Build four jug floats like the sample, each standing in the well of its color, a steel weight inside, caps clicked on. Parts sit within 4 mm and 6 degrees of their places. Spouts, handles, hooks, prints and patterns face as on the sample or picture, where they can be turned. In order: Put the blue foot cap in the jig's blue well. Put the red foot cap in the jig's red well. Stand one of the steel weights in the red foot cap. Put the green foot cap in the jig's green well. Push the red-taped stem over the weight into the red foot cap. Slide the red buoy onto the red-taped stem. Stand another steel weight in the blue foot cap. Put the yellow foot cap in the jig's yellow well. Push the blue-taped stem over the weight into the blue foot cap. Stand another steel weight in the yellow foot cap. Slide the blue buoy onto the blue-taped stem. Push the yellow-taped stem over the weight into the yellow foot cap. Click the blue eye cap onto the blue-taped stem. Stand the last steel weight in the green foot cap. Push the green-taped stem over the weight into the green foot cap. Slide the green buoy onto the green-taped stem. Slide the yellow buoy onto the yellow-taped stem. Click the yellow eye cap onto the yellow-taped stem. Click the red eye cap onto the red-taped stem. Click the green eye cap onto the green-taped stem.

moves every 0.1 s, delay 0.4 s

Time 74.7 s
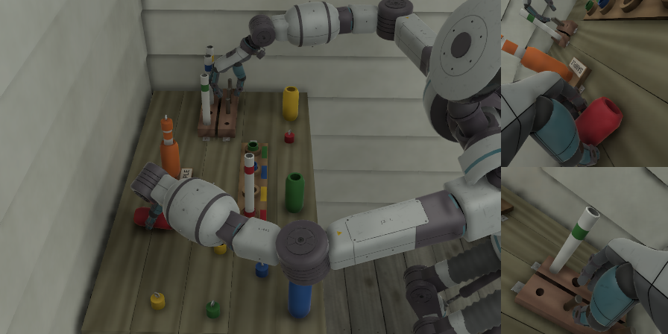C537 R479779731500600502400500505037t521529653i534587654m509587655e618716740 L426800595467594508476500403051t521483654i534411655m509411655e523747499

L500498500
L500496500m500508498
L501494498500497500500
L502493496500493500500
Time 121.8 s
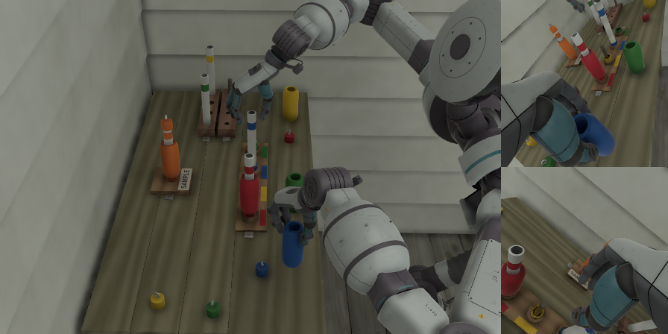C537 R496742638499600500401499488044t522526653i533590655m509590655e595698730 L521763539500600500565500424048t521478653i533410655m509410654e582729412

R491499556500502500500 L496476551500496501500e452486546
R489499555500504500500 L497477550500496500500e456483547
R486500555500506500500 L497476550500496500500e459481550
R483501555501507500500 L497477550500496501500e463482550
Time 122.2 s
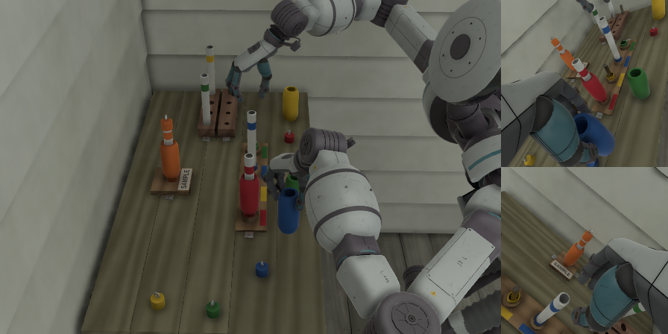C537 R496738661500600500401500488044t522526653i533590655m509590655e609702736 L519753560501600500569499427048t521478653i533410655m509410654e559727428

R480500554501508500500 L496476551500496501500e467478551
R478500552501509501500 L495476550501496501500
R477501551501509501500e496501499 L494476550501496500500
R477501552501510501500e492502498 L491477549500496500500
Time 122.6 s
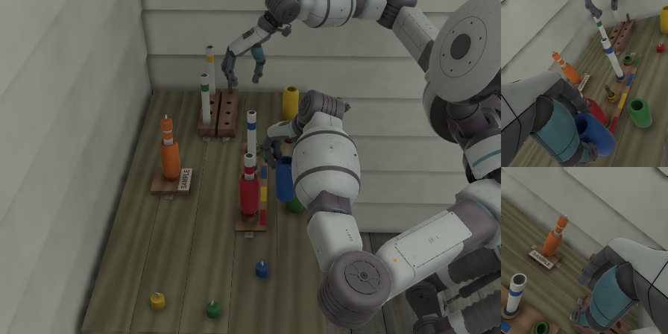C537 R492738685500600500400500494044t522526653i533590655m509590655e617706739 L519744581501600499573499431048t521478653i533410655m509410654e541721448

R477501553501510500500e492502498 L488476549500496501500
R477501553500510500500 L486475548500496501500
R478503552501510501500 L485476547501496501500
R478503552501511501500 L482476547501497501500e491480549
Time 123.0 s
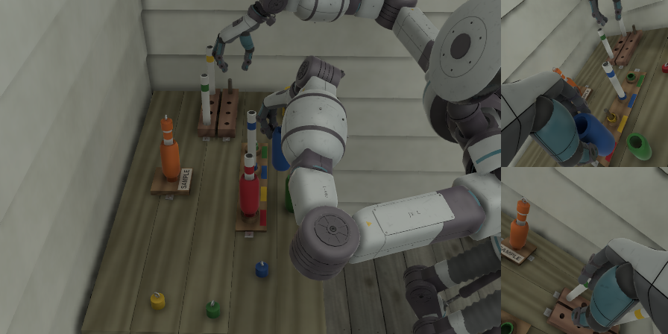C537 R484738707500600500400500506044t522526653i533590655m509590655e617707739 L517734602501600500577499436048t521478653i533410655m509410654e529712470

R479504553501510501500 L479477546501497501500e495478548
R479505553501509501500 L477477546500497501500
R480506553501509501500 L477480545500497501500
R481506551501508500500 L478484544501498501500
